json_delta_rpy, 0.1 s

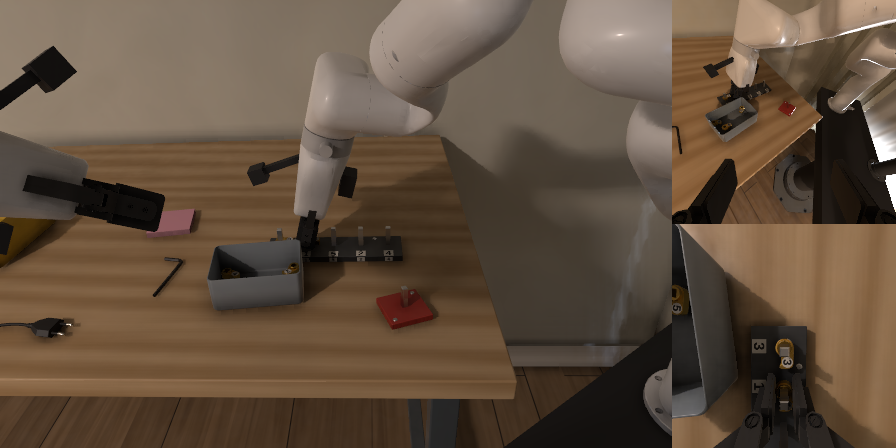R 574 -92 839, 15 21 -97, 81 -59 0, 17. L 380 190 1066, 3 -83 -56, -94 -21 26, 89. Camera -65 244 1278, 73 -45 -51, -55 -83 -5

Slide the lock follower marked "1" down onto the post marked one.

{"right": {"position": {"x": 0.9, "y": -0.4, "z": 2.0}, "grip": 0.00}}
